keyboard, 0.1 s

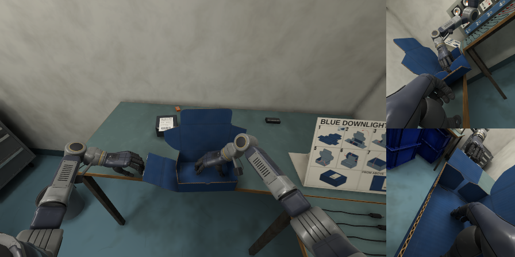R 77 631 409, -2 100 2, -99 -2 14, 96, tips 14 -11 123, 21 104 125, 5 103 123, -12 105 122, -28 102 103. L -247 598 390, 42 91 5, -90 42 -9, 32, tips 15 -23 124, 21 -70 126, 4 -70 125, -12 -71 122, -27 -74 109. Base. Camera 645, 0 66 75, 100 0 0

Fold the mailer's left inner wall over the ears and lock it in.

R> x1 L> d6 r4 z4 thumb 0 2 0 index 0 -1 0 middle 0 -1 0 ring 0 -2 0
